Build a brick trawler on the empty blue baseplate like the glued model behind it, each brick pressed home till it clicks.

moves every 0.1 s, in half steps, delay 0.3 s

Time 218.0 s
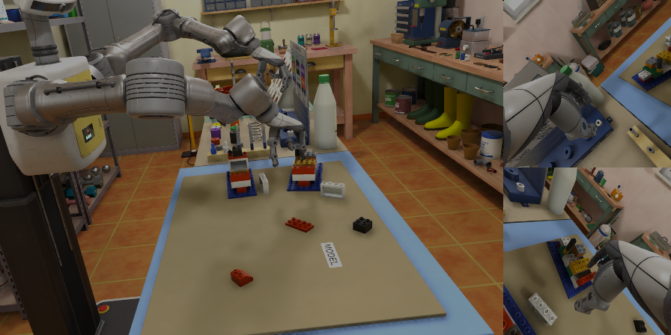C522 R510606521500600499586501551050t511505634i516596635m507547580r489544571e447533432 L508575612500600500401500517044t514479634i526419635m507419635r489456571e412516671

R464512502500424502500e509528507
R462514504500422500500e515564506
R462516504500426502500e519566515
R468518503500446502500e517546519
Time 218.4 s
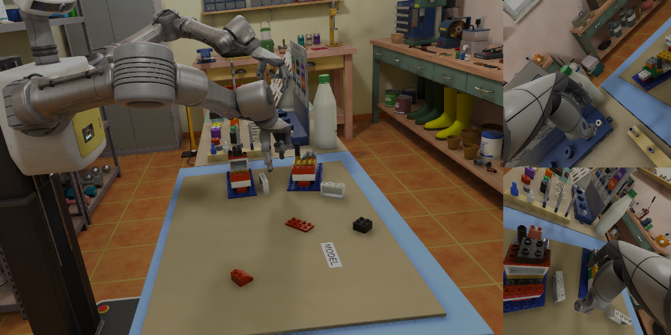C522 R501608522500600499540500592050t511505634i516596635m507547580r489544571e445527430 L508575612500600500401500517044t514479634i526419635m507419635r489456571e412516671

R474520502500468502500
R486512500500486502500
hold
hold
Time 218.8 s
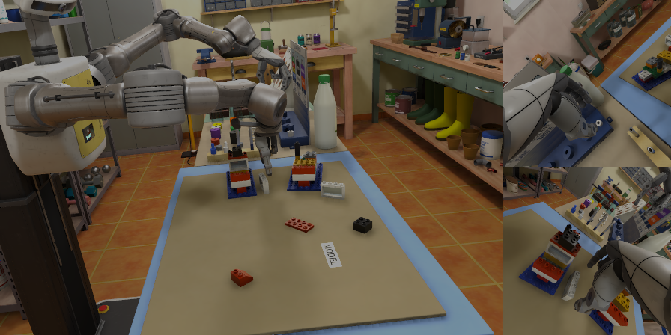C522 R494612523501600500490500600050t511505634i516596635m507547580r489544571e448538431 L508575612500600500401500517044t514479634i526419635m507419635r489456571e412515671

R496510499500498500500
R493522497t500498500i500502500
R495528497
R497530496
